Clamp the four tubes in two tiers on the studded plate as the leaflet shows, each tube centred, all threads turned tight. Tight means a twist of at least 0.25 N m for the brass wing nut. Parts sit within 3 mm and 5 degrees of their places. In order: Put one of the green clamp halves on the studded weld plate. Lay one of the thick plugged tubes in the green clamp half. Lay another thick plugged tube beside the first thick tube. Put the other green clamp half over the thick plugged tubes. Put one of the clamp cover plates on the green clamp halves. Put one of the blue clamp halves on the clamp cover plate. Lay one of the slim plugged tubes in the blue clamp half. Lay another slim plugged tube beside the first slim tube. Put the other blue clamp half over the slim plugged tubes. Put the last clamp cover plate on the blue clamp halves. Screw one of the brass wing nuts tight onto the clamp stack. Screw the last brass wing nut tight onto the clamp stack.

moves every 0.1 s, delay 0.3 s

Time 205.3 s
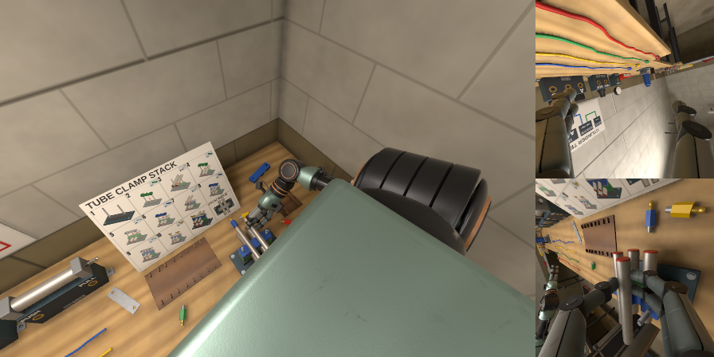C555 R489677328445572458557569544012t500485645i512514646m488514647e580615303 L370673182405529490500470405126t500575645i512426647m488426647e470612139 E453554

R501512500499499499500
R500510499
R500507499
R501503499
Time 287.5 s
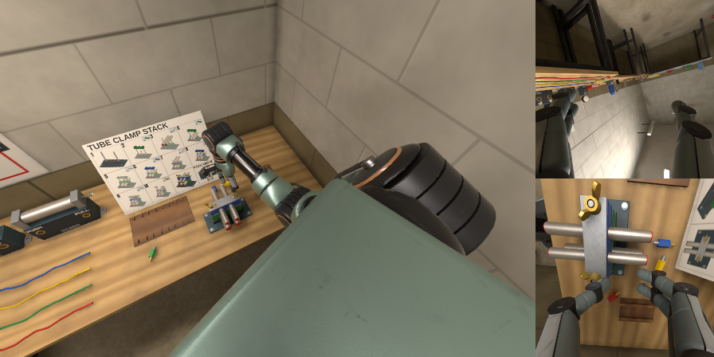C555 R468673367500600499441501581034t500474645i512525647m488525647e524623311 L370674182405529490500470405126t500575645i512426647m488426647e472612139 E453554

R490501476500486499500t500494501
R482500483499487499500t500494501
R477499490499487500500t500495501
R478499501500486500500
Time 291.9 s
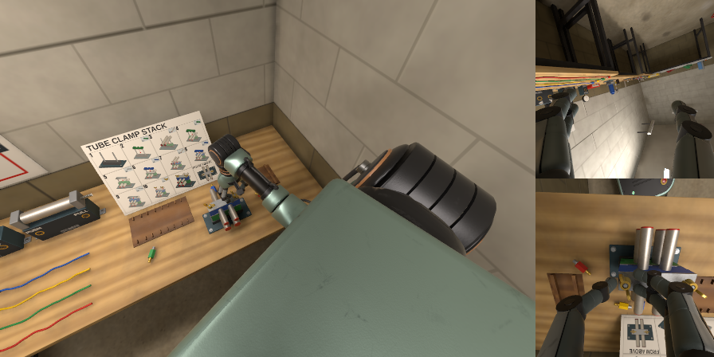C555 R472674356501600500415501447020t500481646i512519647m488518647e529627302 L370674182405529490500470405126t500575645i512426647m488426647e471612139 E453554

R498499499500550501500t500498501i500500501m500501501
R498499499500553501500t500496501
R497498499500552500500t500495502
R498499500500553500500t500497501
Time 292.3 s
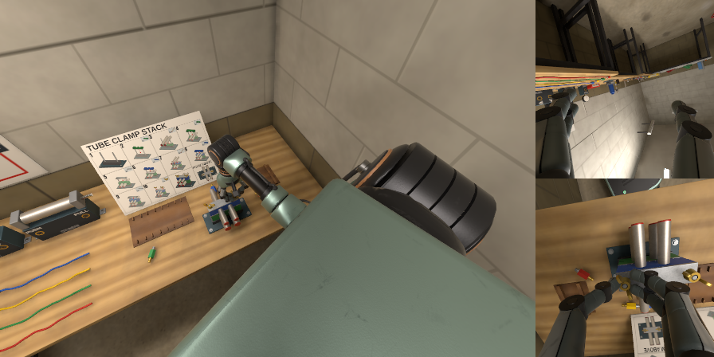C555 R472674356500600500404501471010t500486645i512514645m488514646e529627302 L370674182405529490500470405126t500575645i512426647m488426647e471612139 E453554

R498499500500553500500i500501500m500501500
R499500501500552500500
R499500501500552500500m500500499
R499499501500552501500t500501499
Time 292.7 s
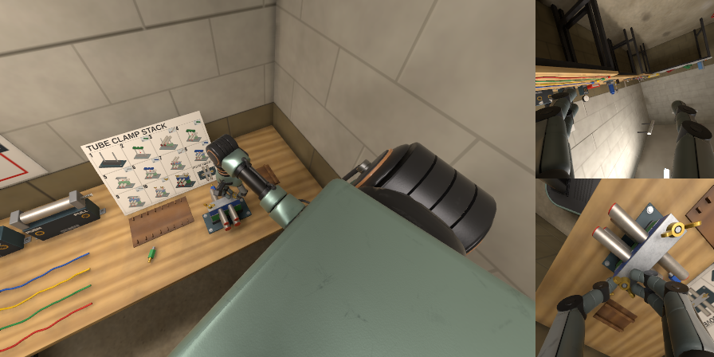C555 R471674356500600500410500543017t500481646i512515647m488516647e528627302 L370674182405529490500470405126t500575645i512426647m488426647e471612139 E453554

R499499502500553501500t500502499m500499499
R500499502500553500500
R501499503500553500500m500498500
R501499502500550500500t500503499m500497500
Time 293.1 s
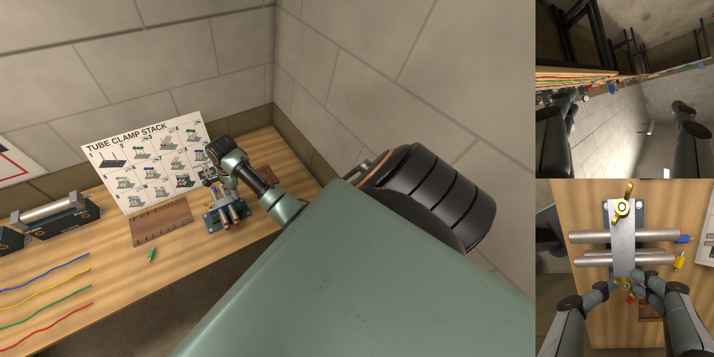C555 R470674357500600500461500592019t500481646i512516647m488518647e527627302 L370674182405529490500470405126t500575645i512426647m488426647e471612139 E453554

R501499502500544500500
R502499502500538500500m500496499
R502499501501534500500t500504499
R502499501501533500500m500495499
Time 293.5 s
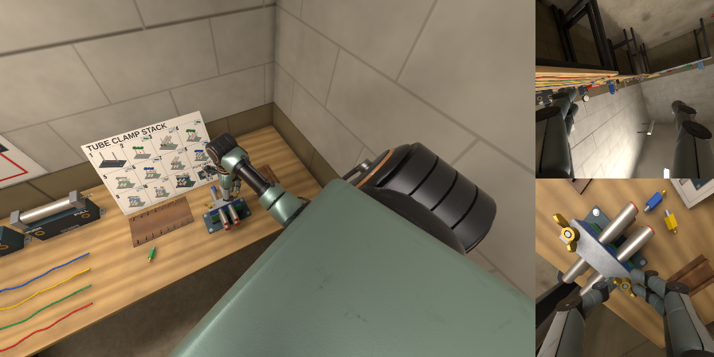C555 R470674358500600500532500595019t500481646i512516647m488518647e527627303 L370674182405529490500470405126t500575645i512426647m488426647e471612139 E453554

R502499501500532500500
R502499501500533500500t500505498m500494498
R502499501500533500500t500506498
R502499500500531500500m500493498
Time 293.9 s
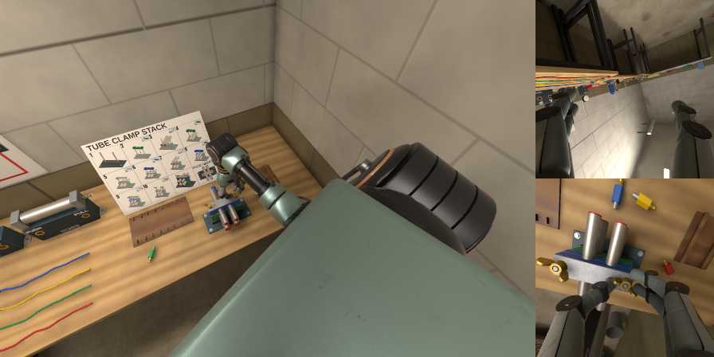C555 R470674358500600500573500568019t500481646i512516647m488519647e527627304 L370674182405529490500470405126t500575645i512426647m488426647e471612139 E453554

R502499500500525500500t500507498m500492497
R502499500500517501500m500491497
R502499500500513501500t500508498
R501499499500495500500m500490497
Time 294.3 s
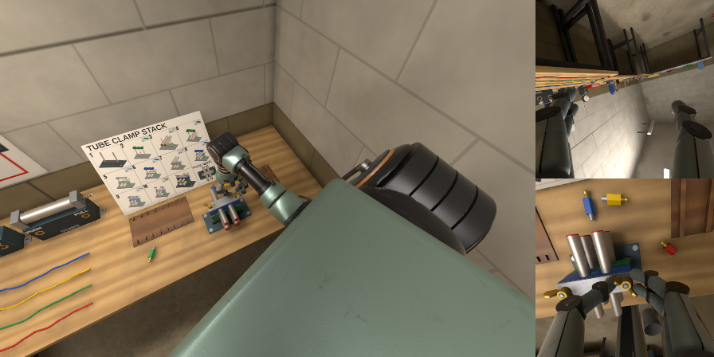C555 R471674359500600500595500530020t500481646i512516647m488519648e527626304 L370674182405529490500470405126t500575645i512426647m488426647e471612139 E453554

Rt500509497m500489497
hold
Rm500489496
hold
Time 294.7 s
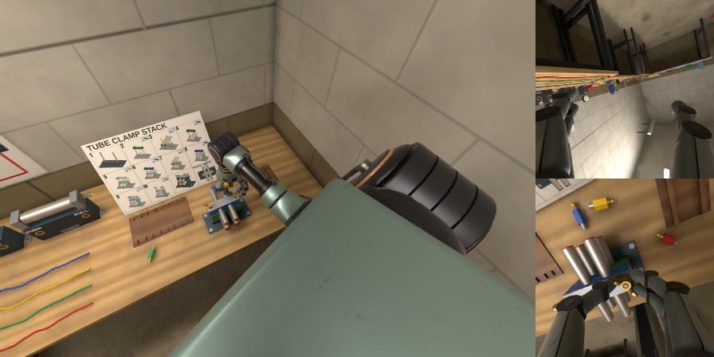C555 R471674359500600500598500518019t500481646i512516647m488519647e528626304 L370674182405529490500470405126t500575645i512426647m488426647e471612139 E453554

R501498500500498500500t500499498i500508500m500497497
R501498500500491500500t500490498i500515500m500506498
R502490498502485501500t500488498m500509498
R504478495504483503500t500488499m500511499
R508471491509488507500t500493501m500509501
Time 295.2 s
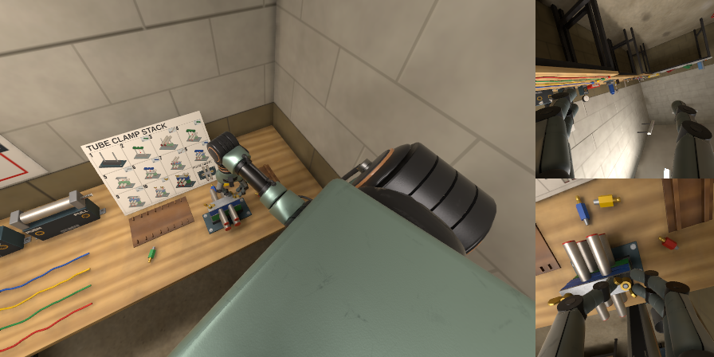C555 R471674359500600500597500524018t500482646i512517647m488518647e528626304 L370674181405529490500470405126t500575645i512426647m488426647e471612139 E453554

R513471485515498513500
R518473481519507518500
R520474478520510521500
R518475479519510521500m500501501
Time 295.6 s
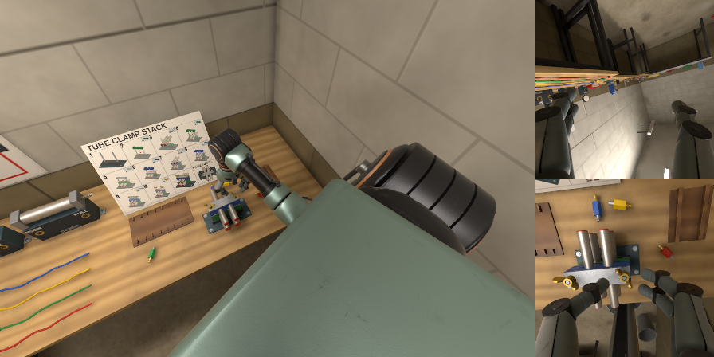C555 R472667357495600506590502543042t500469644i512530647m488527645e532628302 L370674181405529490500470405126t500575645i512426647m488426647e471612139 E453554

R516477480517509521500
R513480484514507518500
R510485488511506515500
R507490493508504510500
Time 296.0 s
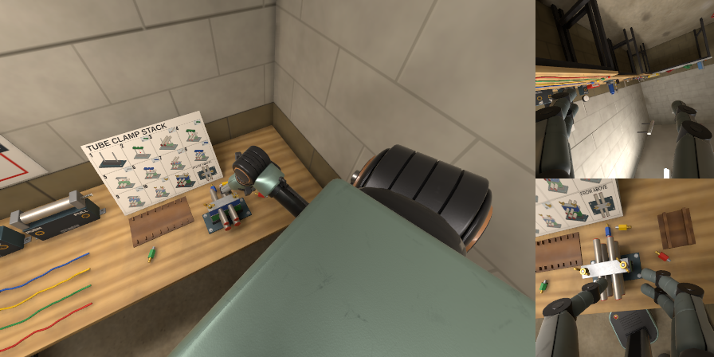C555 R478657350472590534592515535045t500468645i512531647m488530646e555630286 L370673182405529490500470405126t500575645i512426647m488426647e470612139 E453554

R503495496504502505500
R501499499
hold
hold
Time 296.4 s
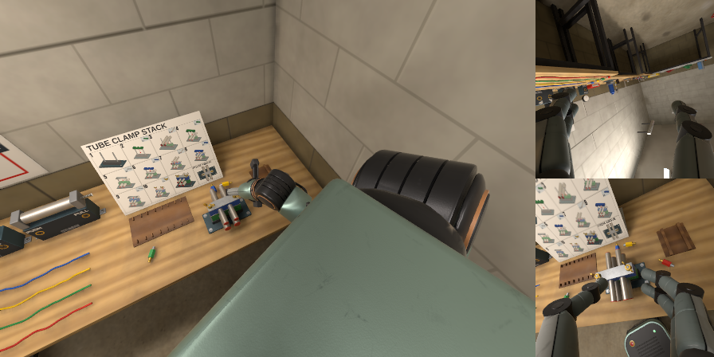C555 R482650346458575551590529531045t500468645i512531647m488531647e570625273 L370674182405529490500470405126t500575645i512426647m488426647e470612139 E453554

hold
hold
R500500501
hold
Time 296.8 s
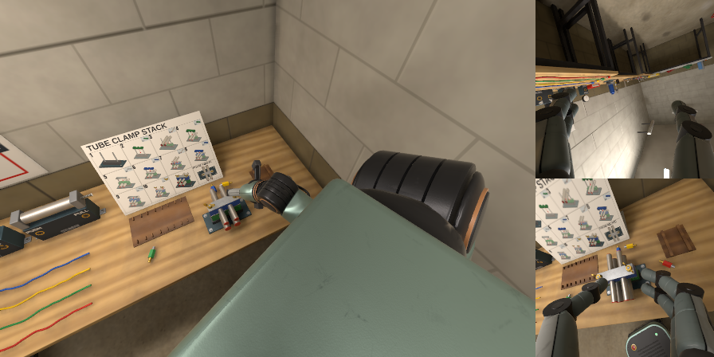C555 R482649345457574552590530531045t500468645i512531647m488531647e571625272 L370674182405529490500470405126t500575645i512426647m488426647e471612139 E453554

hold
hold
hold
hold
hold
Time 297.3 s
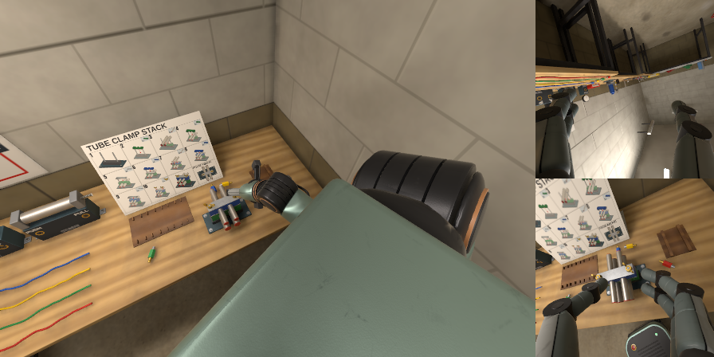C555 R482650345457574552590530531045t500468645i512531647m488531647e571625272 L370674182405529490500470405126t500575645i512426647m488426647e471612139 E453554

hold
hold
hold
hold
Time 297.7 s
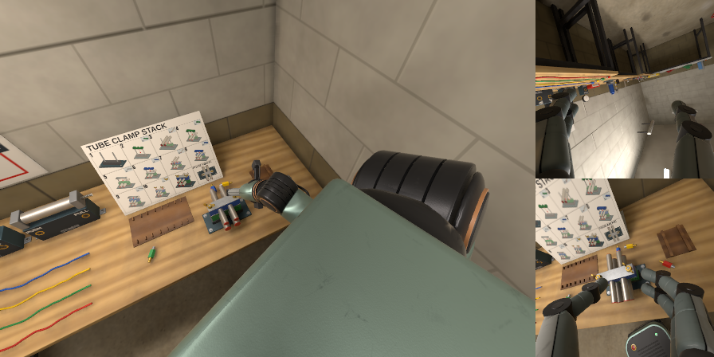C555 R482650345457574552590530531045t500468645i512531647m488531647e571625272 L370674182405529490500470405126t500575645i512426647m488426647e471612139 E453554

hold
hold
hold
hold
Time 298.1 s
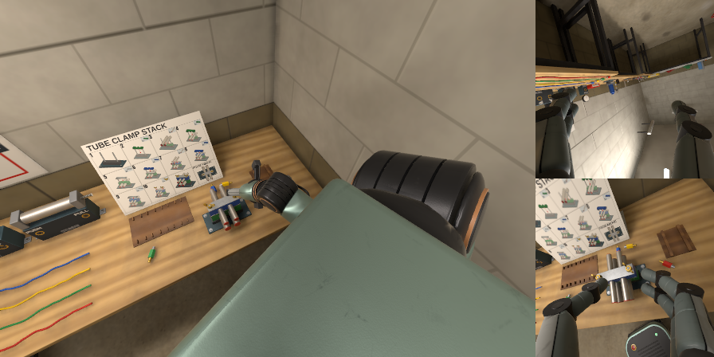C555 R482650345457574552590530531045t500468645i512531647m488531647e571625272 L370674182405529490500470405126t500575645i512426647m488426647e471612139 E453554

done
